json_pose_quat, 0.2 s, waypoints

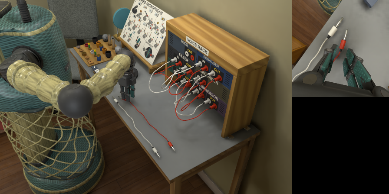R 538 -63 846, -2 1 -100, 45 89 0, 27. Camera 834 -1209 1827, -13 75 -65, 99 15 -3
{"arm": {"position": [0.538, -0.063, 0.846], "rotation": [0.010, -0.229, -0.973, -0.001], "gripper": 0.027}}

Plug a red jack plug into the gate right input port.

{"arm": {"position": [0.538, -0.063, 0.828], "rotation": [0.010, -0.230, -0.973, -0.002]}}
